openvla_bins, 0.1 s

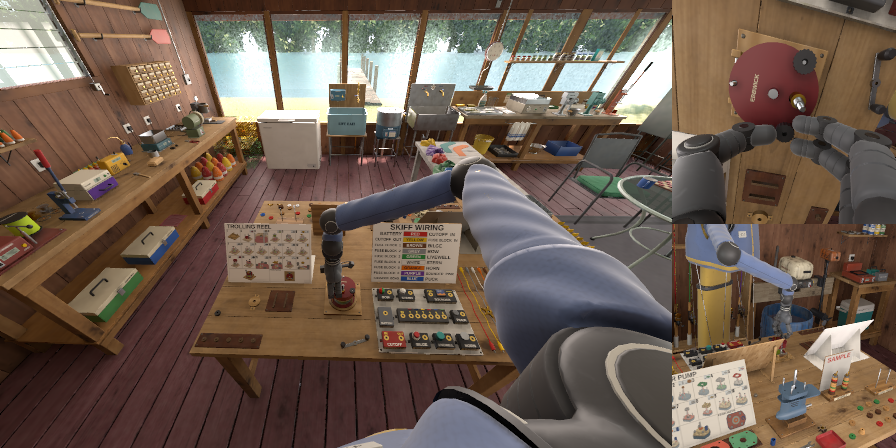R -12 279 966, 0 77 63, 13 63 -77, 17, tips 0 -20 159, 15 19 160, -15 19 160. Base. Camera 935, 0 -77 -63

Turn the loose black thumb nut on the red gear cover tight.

128 128 128 128 127 127 17 128 128 128 128 128 128 128 128 128 128 128 128
